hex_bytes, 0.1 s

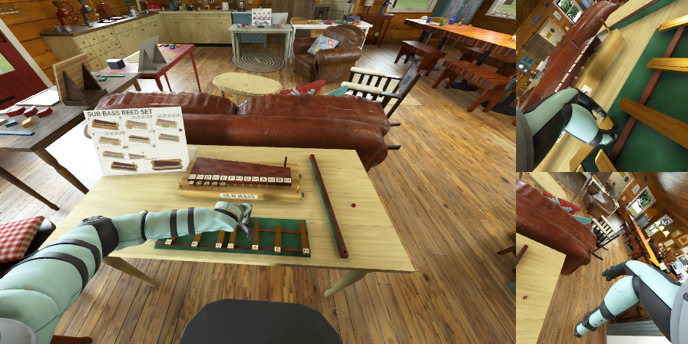R 476 142 322, 0 100 0, 53 0 85, 81, tips 13 -10 103, 18 89 104, 3 90 105. L -47 628 342, 0 100 0, -37 0 -93, 17, tips 13 -18 105, 13 -60 105, 6 -37 62. Base. Camera 1450, 0 73 69, 100 0 0

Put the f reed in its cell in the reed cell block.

8008008008008008000008008008008008008008008008008007FC809800800800CB5800800800800800800800800800800800800
